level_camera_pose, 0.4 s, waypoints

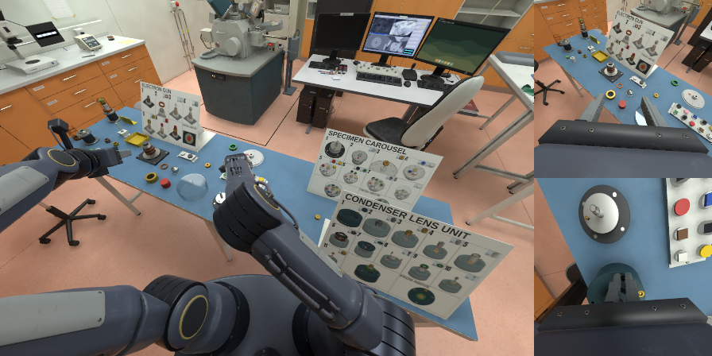R -96 659 415, 0 100 0, 55 0 84, 8. L -473 396 418, -20 57 79, 97 0 24, 66. Base. Camera 727, 0 77 64, 100 0 0
R476665354500600500555500584008 L382599354480557579597500524066 B500500500

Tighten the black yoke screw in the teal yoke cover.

R476665354501600499554500584023 L382599355
